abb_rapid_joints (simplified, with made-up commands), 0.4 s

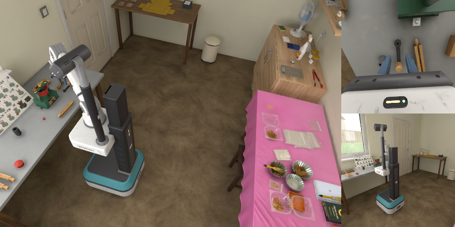R joints 33 44 95 0 41 56, 545 -311 82, 0 0 -100, 100 2 0, 37. Torso joints 486. Base. Camera -667 831 1441, 12 -63 -77, -96 -27 7
MoveAbsJ [32.6,43.9,94.9,-0.1,41.4,56.3], v10, fine, tool0;
g_MoveTo 36.9;
Set_torso [486.0];
Set_base [0.0,0.0,0.0];

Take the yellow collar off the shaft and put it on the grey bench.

MoveAbsJ [30.0,34.8,93.9,-0.1,51.3,46.3], v300, fine, tool0;
Set_base [0.1,0.0,0.0];
